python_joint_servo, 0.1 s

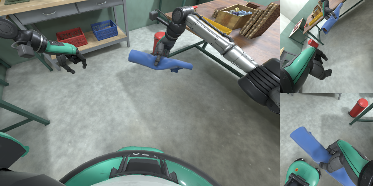R joints 73 23 -62 71 73 -86 43, 551 -48 154, -52 23 -82, 85 13 -51, 23, tips 19 19 125, 21 61 127, 4 53 126, -12 53 121, -28 51 110. L joints 30 84 -25 114 99 -58 -23, 444 304 194, -1 0 -100, -70 72 0, 20, tips 15 -22 124, 16 -72 125, 6 -43 74, -10 -41 66, -21 -39 60. Torso joints 284. Base. Head 4 52. Camera 110 5 526, 55 4 -83, 6 -100 -1
right.servo_j([1.280, 0.403, -1.082, 1.237, 1.266, -1.508, 0.744])
right.gripper.move(0.023)
right.move_thumb(0.019, 0.019, 0.125)
right.move_index(0.021, 0.061, 0.127)
right.move_middle(0.004, 0.053, 0.126)
right.move_ring(-0.012, 0.053, 0.121)
right.move_little(-0.028, 0.051, 0.110)
left.servo_j([0.525, 1.463, -0.437, 1.991, 1.729, -1.016, -0.399])
left.gripper.move(0.020)
left.move_thumb(0.015, -0.022, 0.124)
left.move_index(0.016, -0.072, 0.125)
left.move_middle(0.006, -0.043, 0.074)
left.move_ring(-0.010, -0.041, 0.066)
left.move_little(-0.021, -0.039, 0.060)
torso.move(0.284)
base.move(0.000, 0.000, 0.000)
head.move(0.064, 0.903)

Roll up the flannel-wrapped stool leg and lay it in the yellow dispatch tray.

right.servo_j([1.280, 0.404, -1.082, 1.239, 1.267, -1.508, 0.744])
right.gripper.move(0.008)
right.move_thumb(0.016, 0.041, 0.120)
right.move_index(0.020, 0.046, 0.122)
right.move_middle(0.004, 0.047, 0.123)
right.move_ring(-0.012, 0.052, 0.121)
right.move_little(-0.027, 0.050, 0.109)
left.servo_j([0.524, 1.464, -0.437, 1.992, 1.728, -1.016, -0.398])
left.move_index(0.015, -0.071, 0.125)
left.move_middle(0.006, -0.044, 0.074)
left.move_little(-0.021, -0.039, 0.059)
base.move(0.009, -0.003, -0.003)
